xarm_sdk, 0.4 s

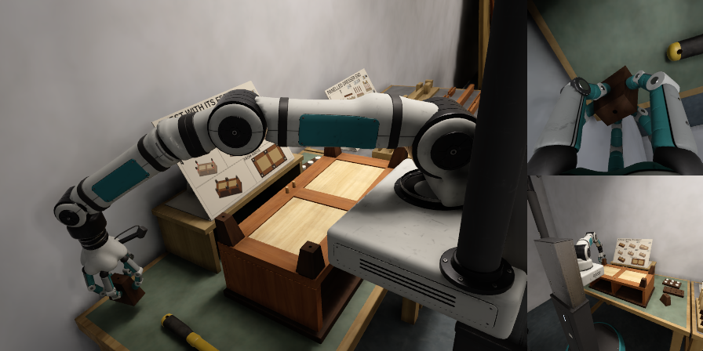R 656 402 827, 4 -11 -99, -32 94 -12, 32, tips 0 -25 146, 37 -11 146, 12 21 145, -11 21 145, -33 -10 146. Base. Camera -135 651 1457, 62 -63 -46, -75 -66 -11
arm.set_servo_cartesian([655.8, 402.4, 826.7, -173.3, 0.0, -161.3])
arm.set_gripper_position(174)
arm.move_thumb(0.0, -25.1, 146.3)
arm.move_index(36.5, -11.1, 145.8)
arm.move_middle(11.7, 20.8, 144.5)
arm.move_ring(-11.1, 20.9, 145.3)
arm.move_little(-33.5, -10.1, 145.9)
base.move(0.0, 0.0, 0.0)

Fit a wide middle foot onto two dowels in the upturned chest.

arm.set_servo_cartesian([655.9, 402.6, 830.7, -173.2, -0.1, -161.6])
arm.set_gripper_position(96)
arm.move_thumb(0.0, -3.1, 134.5)
arm.move_index(7.6, -4.0, 132.8)
arm.move_middle(6.7, -1.2, 132.5)
arm.move_ring(-5.6, -5.1, 130.8)
arm.move_little(-4.5, -3.1, 130.9)
